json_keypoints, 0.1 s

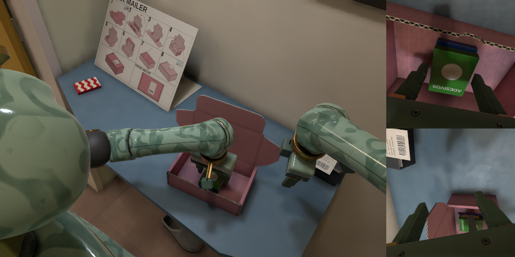R 536 -188 173, 25 10 -96, -94 -22 -26, 75. L 499 -10 42, 19 1 -98, -11 99 -1, 70. Base. Camera 49 -194 761, 58 34 -74, 53 -85 3
{"right": {"points": [506.7, -200.4, 288.2, 580.7, -177.3, 185.0, 491.5, -198.5, 160.0]}, "left": {"points": [475.7, -11.5, 160.1, 494.0, 34.6, 42.0, 503.8, -54.4, 42.7]}, "base": [0.0, 0.0, 0.000]}

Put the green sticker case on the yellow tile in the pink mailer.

{"right": {"points": [506.7, -200.1, 288.2, 580.7, -176.9, 185.0, 491.5, -198.2, 160.1]}, "left": {"points": [476.4, -11.2, 158.8, 494.1, 38.4, 40.7, 504.7, -57.5, 41.4]}}
